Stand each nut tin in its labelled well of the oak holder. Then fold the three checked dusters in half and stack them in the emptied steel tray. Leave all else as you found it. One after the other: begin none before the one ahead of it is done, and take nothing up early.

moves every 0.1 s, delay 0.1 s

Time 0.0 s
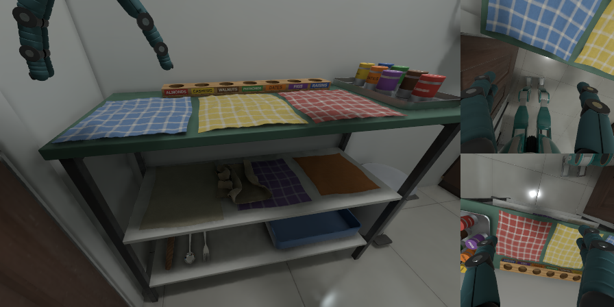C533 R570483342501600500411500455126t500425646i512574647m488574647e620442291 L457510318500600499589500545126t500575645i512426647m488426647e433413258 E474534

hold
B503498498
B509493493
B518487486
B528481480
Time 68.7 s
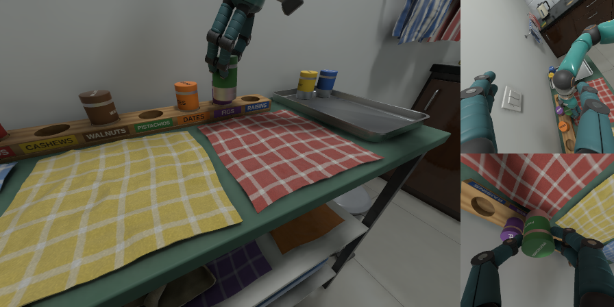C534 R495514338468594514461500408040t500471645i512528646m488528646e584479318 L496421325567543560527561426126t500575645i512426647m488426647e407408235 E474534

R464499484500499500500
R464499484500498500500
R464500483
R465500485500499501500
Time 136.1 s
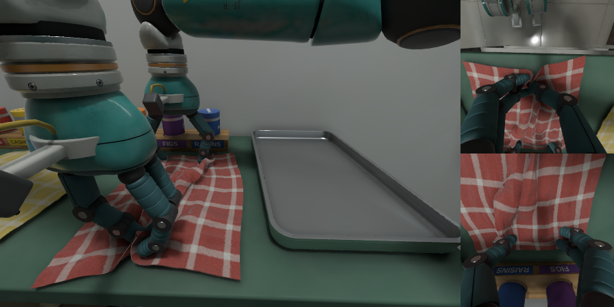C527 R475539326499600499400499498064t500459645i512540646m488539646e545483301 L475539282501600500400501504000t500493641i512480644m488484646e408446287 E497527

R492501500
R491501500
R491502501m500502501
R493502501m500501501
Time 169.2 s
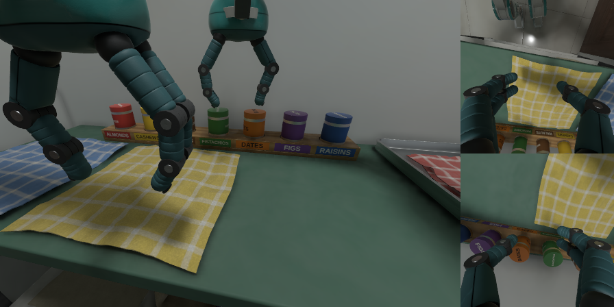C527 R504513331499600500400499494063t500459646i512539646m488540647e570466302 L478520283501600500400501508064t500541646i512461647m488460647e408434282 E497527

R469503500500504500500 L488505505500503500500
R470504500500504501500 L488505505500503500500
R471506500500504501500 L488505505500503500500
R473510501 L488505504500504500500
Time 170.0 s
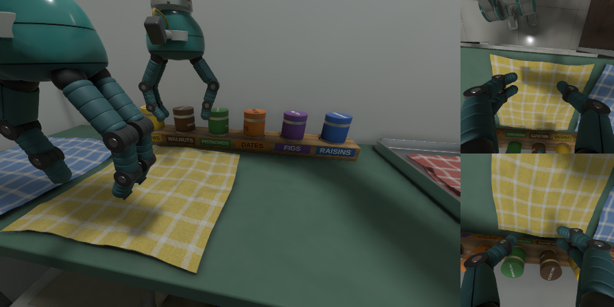C527 R479523332499600500400499502063t500459646i512539646m488540647e548469301 L468524287501600500402501518064t500541646i512461647m488460647e398437278 E497527

R493509501 L496502502500501500500
R497504501 L498501501
hold
R500500500
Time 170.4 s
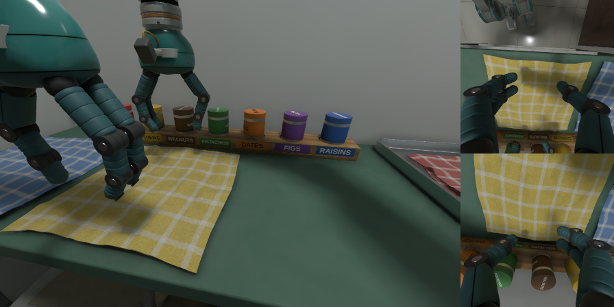C527 R477525332499600500400499502063t500459646i512539646m488540647e545470300 L467525287501600500402501519064t500541646i512461647m488460647e397438277 E497527

hold
hold
R500503500500501500500 L501503500
R501506501 L501507500e504500503
R501511501500502500500 L500511501
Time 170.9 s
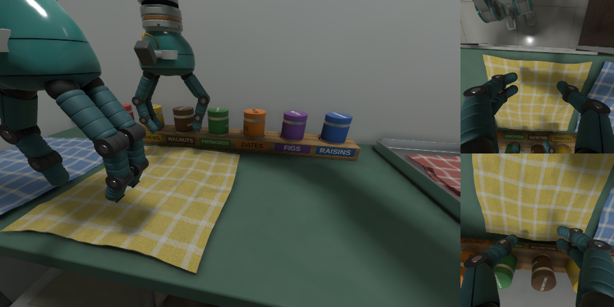C527 R477526332499600500400499502063t500459646i512539646m488540647e546471300 L467527287501600500402501519064t500541646i512461647m488460647e398438278 E497527

R501514502500503500500 L500514502
R501517502501503500500 L501517501
R501518502501502499500 L501517501
R501516501500502499500 L501516501
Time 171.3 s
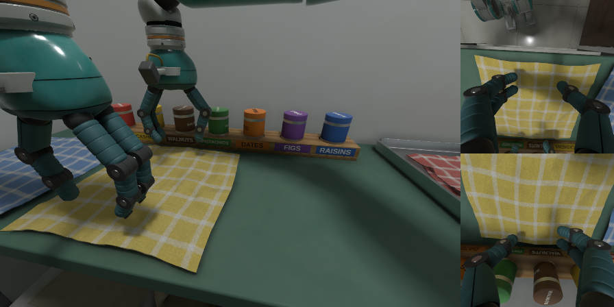C527 R478533333499600501400499506063t500459646i512539646m488540647e545474300 L467533288501600500402501519064t500541646i512461647m488460647e399442280 E497527

R501513501500502500500 L501514501
R501511501500502500500 L501510501
R501507501 L501506500
R500503500 L500503500
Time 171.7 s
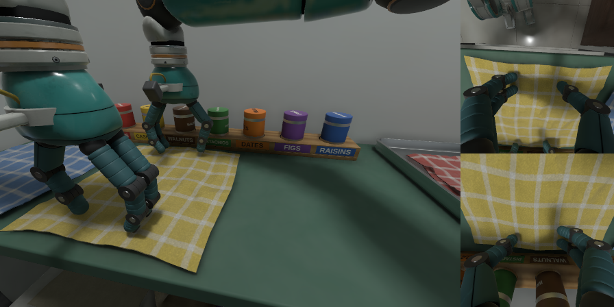C527 R478538333500600500400500509063t500459646i512539646m488540647e545477299 L468538288501600500402501519064t500541646i512461647m488460647e400445282 E497527

hold
hold
hold
R500502500500500501500 L500502500
R500505501 L499506500
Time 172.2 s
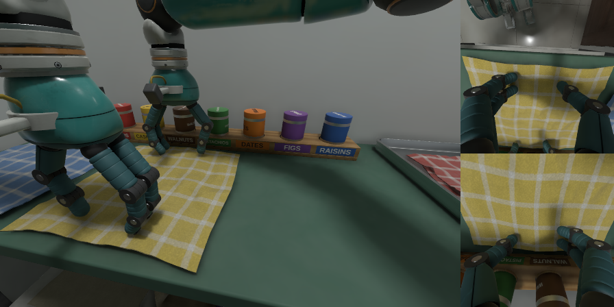C527 R478538333499600500400499509063t500459646i512539646m488540647e545477299 L467538288501600500402501519064t500541646i512461647m488460647e400445282 E497527

R500507501 L499508500
R499507500 L500507500
R500507500 L500505500
R500506500 L500505500
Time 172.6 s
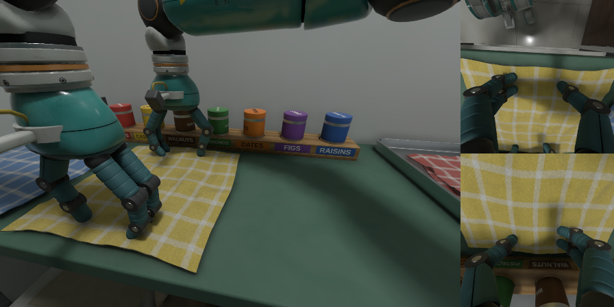C527 R478540333499600501400499509063t500459645i512539646m488539647e545478299 L467541288501600500402501519064t500541646i512461646m488460647e400447282 E497527

Ri500501500 L500504500
Rm500501500
R501505500 L500503500i500498501
R501504500m500502500
hold
Ri500502500 L500502500t500499500i500497501m500498500
hold
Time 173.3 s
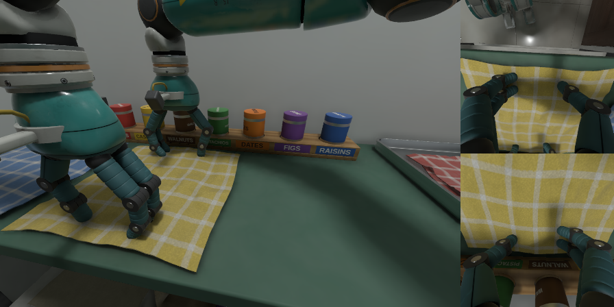C527 R478540334499600501400499509064t500459645i512539646m488540646e545478299 L467541288502600500402502519064t500542646i512461646m488460646e400447282 E497527

Ri500502501 Lm500499500
Rm500502501
Li500496501
hold
R500504500 L500502500499500500500
L500503500498500500500
hold
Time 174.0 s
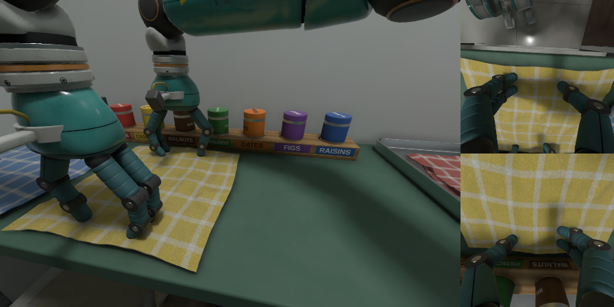C527 R478540334498600501400498509063t500459645i512539647m488539647e545478299 L467541288502600499402502519064t500541645i512461647m488460646e400447282 E497527

Ri500503500m500503500 L500503500499500500500t500499500i500495500
hold
hold
Lt500499500
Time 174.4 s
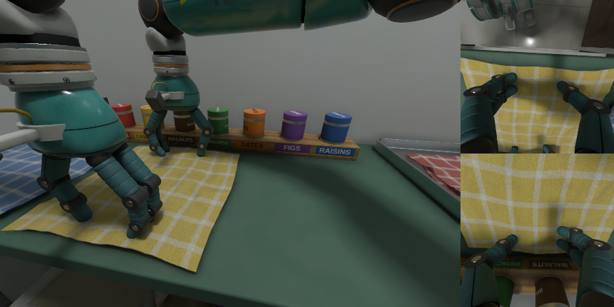C527 R478540334499600501400499509064t500459645i512540647m488540647e545478299 L467541288501600498402502519065t500541645i512460646m488459646e400447282 E497527

Lm500501500
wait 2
Rt500508500i500492500m500492500 Lt500491500i500507500m500509500
Rt500512500i500488500m500488500 Lt500488500i500512500m500512500
Rt500512500i500488500m500488500 Lm500512500
Rt500499500i500488500m500488500 Lt500488500i500512500m500512500
Ri500489500m500487500 Lt500488500i500512500m500511500
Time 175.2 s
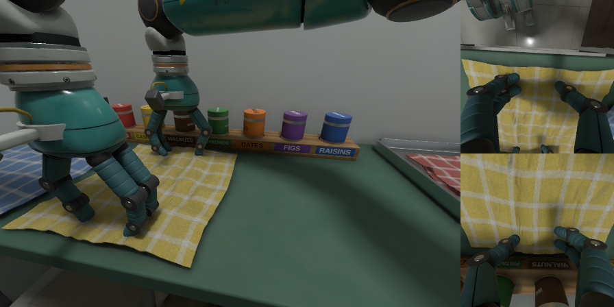C527 R478540334499600501400499509050t500465646i512531647m488533647e545478299 L467540288501600498402502519051t500535646i512467647m488469647e401447282 E497527

Rt500513497i500492498m500492498 Lt500488500i500511500m500505500
Rt500527493i500486495m500485495 Lt500494500i500506500m500505500
Rt500535488i500480492m500477492 L501503499t500493499i500506499m500503500
Rt500527490i500481494m500477493 Lt500492499
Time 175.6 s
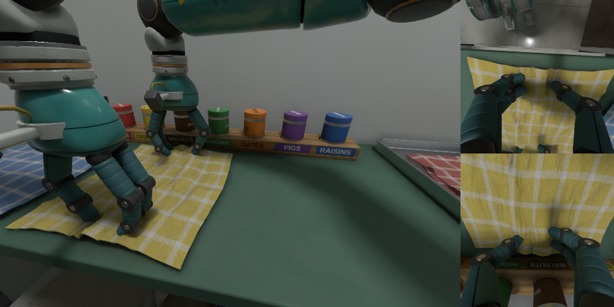C527 R478541334498600501400498509023t500480642i512519644m488523645e545479299 L467540288501600498402501519039t500531647i512474647m488477647e401447282 E497527

R501503500t500516494i500486496m500484495
R500502500t500504501i500493500m500493500 L501502499
R500503500t500499503i500498501m500497501 Lt500493498i500504499m500505499
R500504500t500496504i500500502m500499502 L501503499t500484494i500512496m500513496
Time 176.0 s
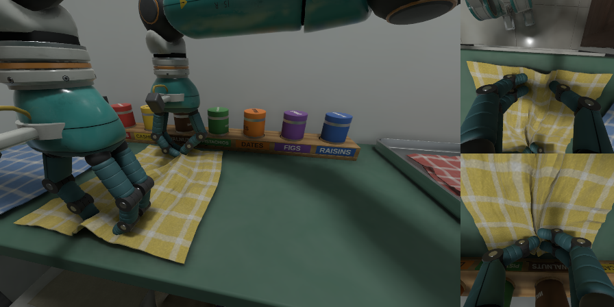C527 R478541334499600501400499509000t500495638i512508642m488510643e545478299 L467540288501600498402501519031t500526646i512478646m488479647e401447282 E497527

Rt500495504i500502502m500501501 Lt500479492i500516495m500517494
Rt500494505i500503503m500502502 Lt500487495i500511497m500511496
Rt500494504m500503502 L500502501t500497500i500503500m500504500
Lt500503503i500499502m500500502
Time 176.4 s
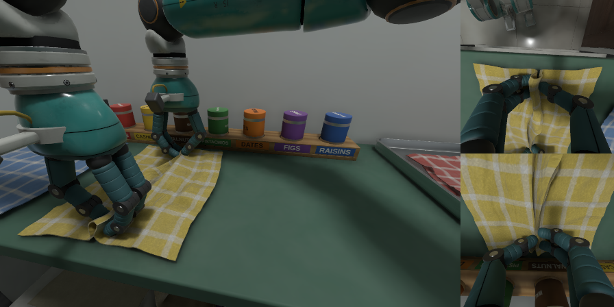C527 R478541334498600501400498509000t500492641i512508644m488509644e545478299 L467541288502600498402502519002t500510640i512490643m488492643e400447282 E497527

Rm500503502 L500503500t500504503i500498502m500498502
Rt500495502i500504502 Lt500504502m500498502
R501505500m500504502 Lt500504502i500497502m500497502
Li500496502
Lt500505502m500496502
Rt500495502
R501504500 Lt500505503i500495503
hold
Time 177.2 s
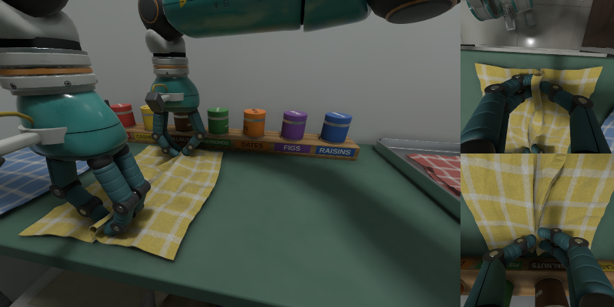C527 R478541334498600501400498509003t500489643i512508644m488510644e545478299 L467541288502600498402502519004t500512642i512491644m488492644e400447282 E497527

Ri500504502
Rt500495502m500504502 Li500496502
Lm500497502
Rt500502500i500500501m500499500 Lt500499500i500501500m500502500
Rt500511496i500492498m500492498 Lt500489495i500508497m500509497
Rt500520490i500485494m500485494 L499503500t500480490i500515494m500516493
R501503500t500522488i500483492m500483492 L499502500t500478488i500517492m500518491
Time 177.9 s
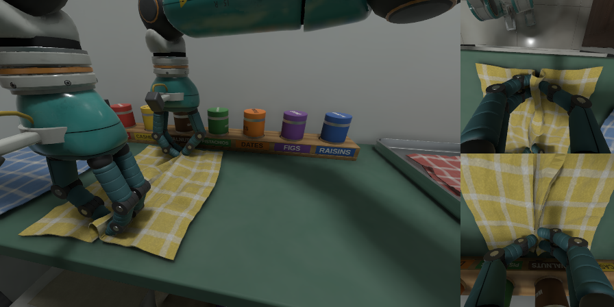C527 R478541334498600501400498509000t500492642i512507644m488508644e545478299 L468541288502600498402502519000t500509642i512492644m488493644e400447282 E497527

Ri500483492m500483492 Lm500518492
Li500517492
Rm500482492
R501504500t500520488
hold
Lm500519491
hold
R501503500 L499502500
R501501500 L499500500
R501498500 L498497500500500501500
R500494500i500483492 L499493500t500479488
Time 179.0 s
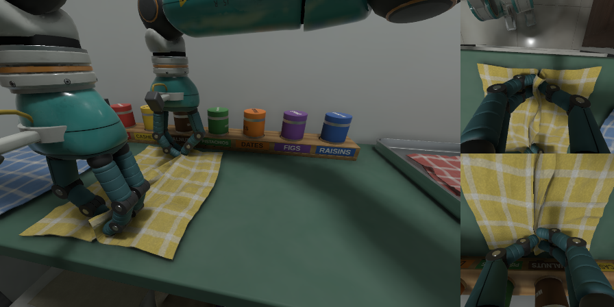C527 R478540333499600500400499509000t500495642i512506644m488506644e545478299 L467541288502600498402502519000t500509642i512493644m488493645e400447282 E497527

R500491500m500484492 L500490500501500501500
R500488499499501499500t500519489m500484492 L500489500i500517492
R500489499i500483491 L500489500
R500490499 L500490501501500501500
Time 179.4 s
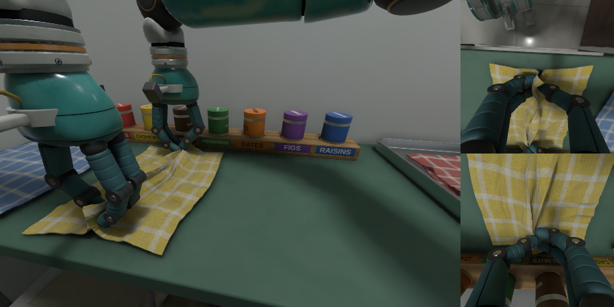C527 R478536333499600500400499510000t500495642i512505644m488506644e545476299 L467536288501600499402501519000t500509642i512493644m488494645e400444281 E497527

R500493499m500483492 L500492501
R500495500 L500495500
R500497500 L500497500
Ri500482491
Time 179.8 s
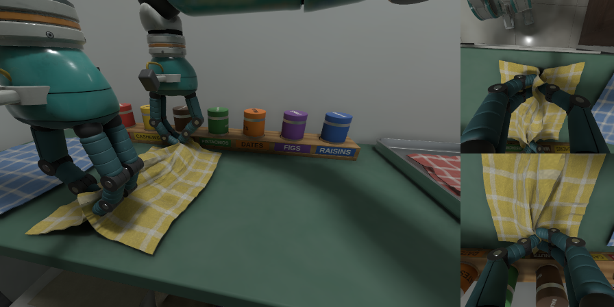C527 R478533333500600500400500510000t500495642i512505644m488505644e545474300 L467533288500600500402500519000t500509642i512494644m488494645e400442281 E497527

Rt500520488
hold
Rm500483491
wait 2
R500498500 L500498499
R500495499 L501494499
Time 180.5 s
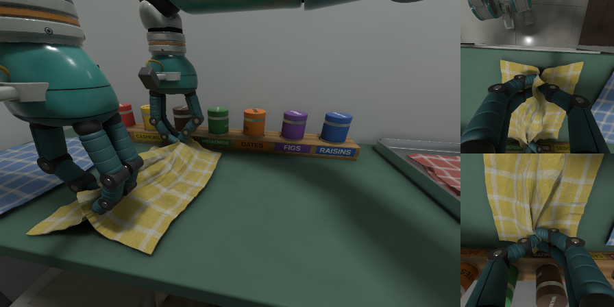C527 R478533333500600500400500510000t500495642i512505645m488505645e545474300 L467533288500600500402500519000t500509642i512494644m488494645e400442281 E497527

R500491499 L501489499
R501488499 L501486499
R501486499 L502484498
R501486499 L503483498
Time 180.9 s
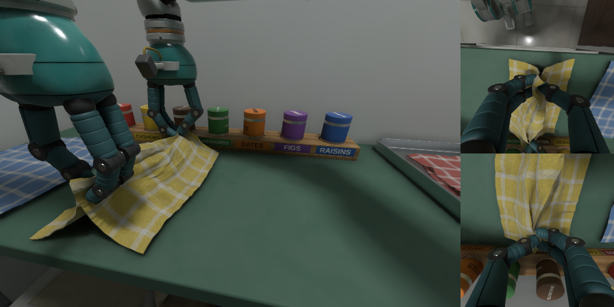C527 R478528332500600500400500510000t500495642i512505645m488505645e546472300 L468527288500600500402500520000t500509642i512494644m488494645e399439279 E497527

R501486498 L503483498e502488497
R502485498 L504484498e503489498
R502485498 L506485497500499500500e504490499
R502487498 L507486496
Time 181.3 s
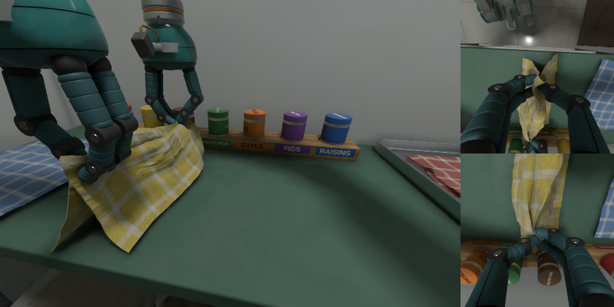C527 R479522331500600500400500510000t500495642i512505645m488505645e547468300 L470520287500600500402500519000t500509642i512494644m488494645e400435278 E497527

R503487497500499500500 L508487496500498500500
R505487496500498500500 L509488496499496500500
R505486497500498500500 L511488496500496500500
R505487496500497499500 L513489495500496500500
